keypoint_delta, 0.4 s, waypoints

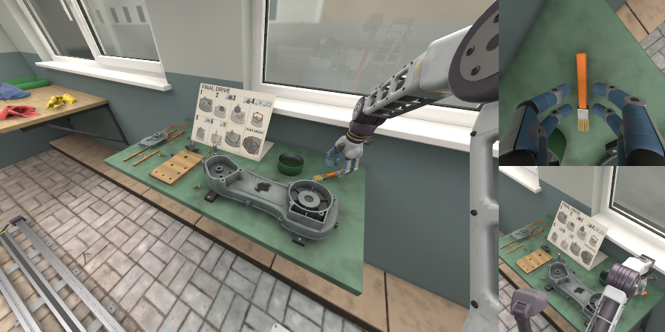R 356 446 534, -3 99 12, 31 13 -94, 32, tips 18 -24 147, 18 24 147, -18 24 147, -18 -24 147. Base. Head 29 39. Camera 491, 0 63 78, 100 0 0

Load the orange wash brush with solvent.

R499529504t500500500i500500500m500500500r500500500
